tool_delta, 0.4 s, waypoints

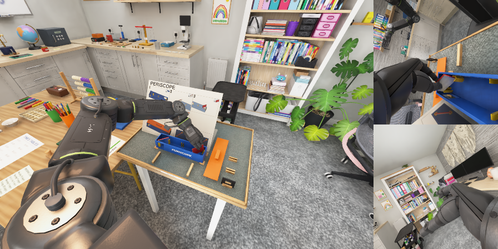R 528 231 -30, -19 15 97, 92 -31 23, 81, tips 13 -10 103, 18 89 104, 3 90 105, -11 90 102, -24 88 86. L 51 511 459, 40 91 14, -42 5 91, 0, tips 12 -34 105, 13 -48 106, 5 -37 58, -8 -35 51, -18 -33 46. Base. Head 40 39. Camera 597, 0 63 77, 100 0 0

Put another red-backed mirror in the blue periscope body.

R500500500500500500500 L501500504500500500501t501493498i501507498m500500500r500500500l500500500 E499500
